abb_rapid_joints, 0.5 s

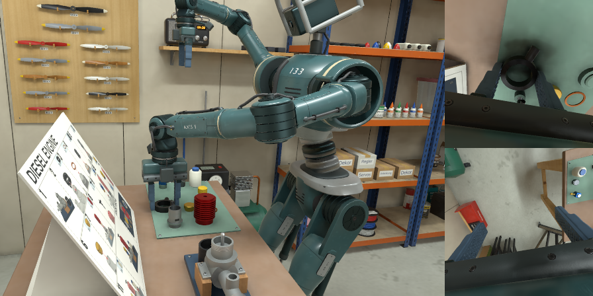R joints -18 135 41 99 135 -95 35, 387 -277 368, 0 0 -100, 0 100 0, 110. L joints 83 29 -97 83 85 -79 146, 512 135 14, -1 0 -100, -100 -2 1, 53. Torso joints 429. Base. Camera 630 991 403, -29 -92 -26, -96 29 5
T_ROB_R: MoveAbsJ [-18.0,135.5,40.9,99.2,134.8,-95.2,35.2], vmax, fine, tool0;
T_ROB_R: g_MoveTo 110.0;
T_ROB_L: MoveAbsJ [82.8,29.2,-97.2,82.9,85.3,-78.9,146.0], vmax, fine, tool0;
T_ROB_L: g_MoveTo 53.0;
Set_torso [429.1];
Set_base [0.0,0.0,0.0];

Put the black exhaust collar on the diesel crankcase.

T_ROB_R: MoveAbsJ [-18.0,135.4,40.9,99.3,134.7,-95.1,35.2], vmax, fine, tool0;
T_ROB_L: MoveAbsJ [84.3,29.2,-98.4,83.3,86.6,-78.7,146.2], vmax, fine, tool0;
T_ROB_L: g_MoveTo 41.4;
Set_torso [429.9];
Set_base [-0.2,0.3,0.0];
